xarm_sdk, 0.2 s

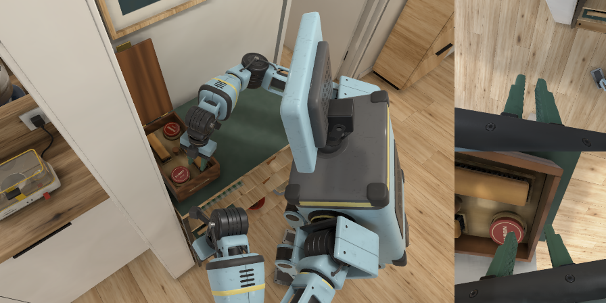R 513 39 984, 7 18 -98, -98 21 -3, 38. L 386 338 1040, 28 18 -94, -59 -75 -32, 16. Base. Camera 270 528 1918, 14 -51 -85, -96 -27 0
right.set_servo_cartesian([512.5, 39.0, 983.6, -178.1, 10.9, -102.0])
right.set_gripper_position(293)
left.set_servo_cartesian([385.6, 337.6, 1040.0, -161.5, -5.7, -40.1])
left.set_gripper_position(120)
base.move(0.0, 0.0, 0.0)

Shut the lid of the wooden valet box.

right.set_servo_cartesian([508.7, 47.5, 984.5, -178.5, 12.6, -111.1])
left.set_servo_cartesian([385.6, 337.7, 1040.0, -161.5, -5.7, -40.1])
base.move(-0.2, 0.0, 0.0)
